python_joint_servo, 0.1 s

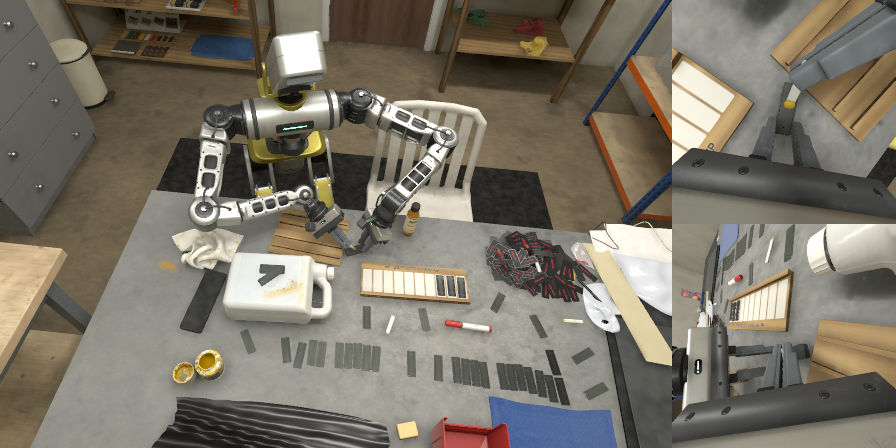R joints 72 20 -95 118 22 -62 122, 414 97 761, 58 54 -61, 7 -77 -63, 1. L joints 76 56 -86 111 -90 68 -33, 413 161 729, 3 -35 -94, -100 -8 0, 23. Torso joints 242. Base. Camera 1090 -158 1848, -56 18 -81, 25 97 4
right.servo_j([1.253, 0.344, -1.663, 2.055, 0.376, -1.086, 2.121])
right.gripper.move(0.001)
left.servo_j([1.323, 0.976, -1.508, 1.937, -1.563, 1.182, -0.567])
left.gripper.move(0.023)
torso.move(0.242)
base.move(0.000, 0.000, 0.000)

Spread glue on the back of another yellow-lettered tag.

right.servo_j([1.256, 0.400, -1.665, 2.088, 0.390, -1.082, 2.101])
right.gripper.move(0.000)
left.servo_j([1.322, 0.974, -1.509, 1.935, -1.562, 1.182, -0.569])
left.gripper.move(0.000)
